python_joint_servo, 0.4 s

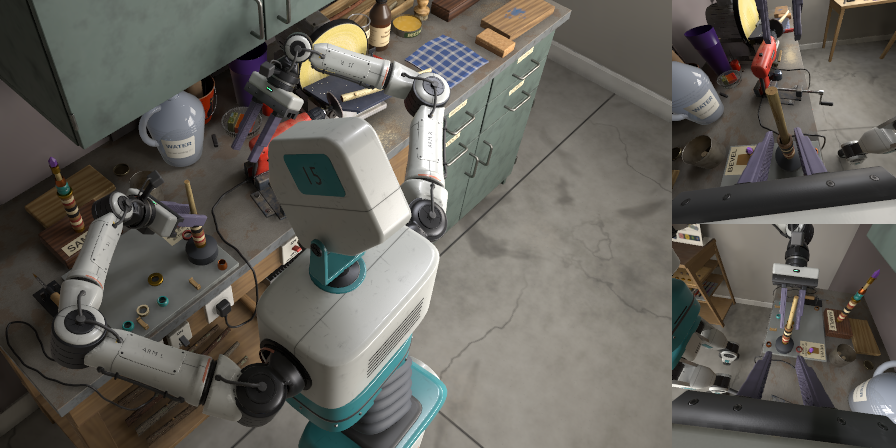R joints 117 58 -99 87 -43 79 125, 488 -194 257, 5 66 -74, 100 -8 0, 44. L joints 107 29 -107 85 -40 50 -51, 512 -36 157, -1 -71 -71, -100 0 0, 38. Torso joints 350. Base. Camera -377 598 1436, 38 -50 -78, -78 -63 2
right.servo_j([2.034, 1.013, -1.731, 1.526, -0.743, 1.382, 2.190])
right.gripper.move(0.044)
left.servo_j([1.868, 0.506, -1.865, 1.491, -0.704, 0.869, -0.899])
left.gripper.move(0.038)
torso.move(0.350)
base.move(0.000, 0.000, 0.000)

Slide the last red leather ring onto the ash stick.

right.servo_j([2.034, 1.012, -1.731, 1.524, -0.743, 1.382, 2.189])
left.servo_j([1.835, 0.596, -1.837, 1.446, -0.698, 0.975, -1.011])
left.gripper.move(0.034)
